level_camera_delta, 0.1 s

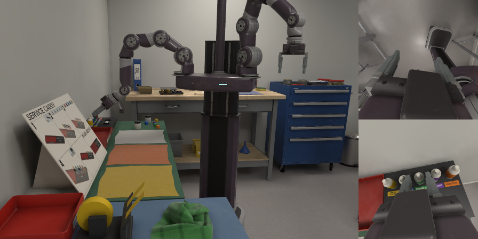R -490 349 1666, -78 62 -6, -9 -1 100, 38. L 526 76 1365, 1 100 0, -93 1 36, 94. Base. Camera 431, 0 22 97, 100 -1 0

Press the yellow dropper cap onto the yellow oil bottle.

R506483501500500500500 L500500500 B500500500
